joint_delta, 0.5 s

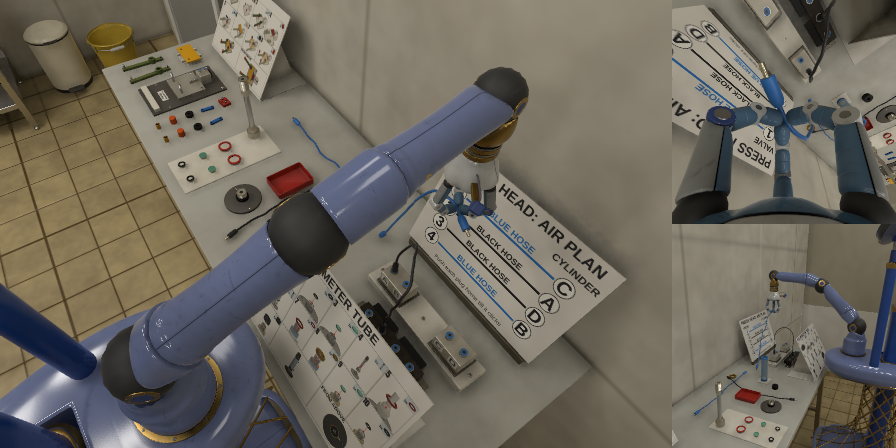R joints 24 46 39 50 -27 92 -102, 630 -77 360, 0 0 -100, -28 96 0, 5, tips 0 -10 132, 10 6 133, -10 3 132. Torso joints 595. Base. Camera 159 -335 982, 35 47 -81, 80 -60 0

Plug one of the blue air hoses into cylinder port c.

R501499501502501499500495t500503498i495497497m503500498 B499488500
